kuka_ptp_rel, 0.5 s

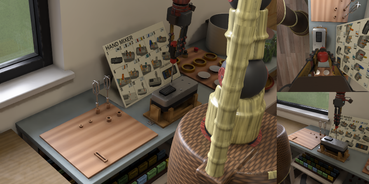R joints 36 14 33 89 1 44 -127, 490 -334 302, 1 0 -100, 100 1 1, 30. Torso joints 377. Base. Camera -334 888 1038, 53 -64 -55, -75 -66 5

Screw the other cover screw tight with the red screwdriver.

PTP_REL {A1 -0.07, A2 0.53, A3 0.36, A4 -0.14, A5 0.02, A6 -0.61, A7 -31.40}
GRIP(1.2)
